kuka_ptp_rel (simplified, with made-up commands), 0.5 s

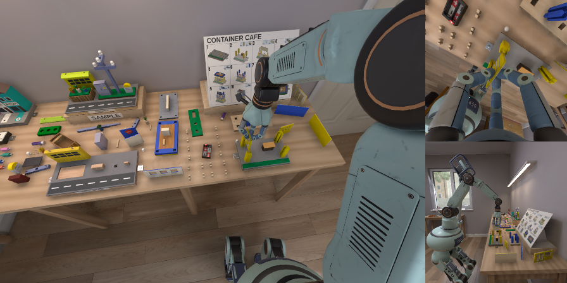R joints -9 20 104 3 51 86, 427 92 901, -10 6 -99, 20 -98 -8, 1, tips 0 -11 147, 7 4 145, -6 4 146. Torso joints 214. Base. Camera 45 213 1448, 54 2 -84, 4 -100 0

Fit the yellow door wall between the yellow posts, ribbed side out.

PTP_REL {A1 -0.04, A2 -0.12, A3 1.12, A4 -0.04, A5 -1.75, A6 -0.02}
GRIP(0.0)
SET_thumb({thumb_x -1.0, thumb_y 1.7, thumb_z -1.7})
SET_index({index_x 1.1, index_y -0.2, index_z 0.0})
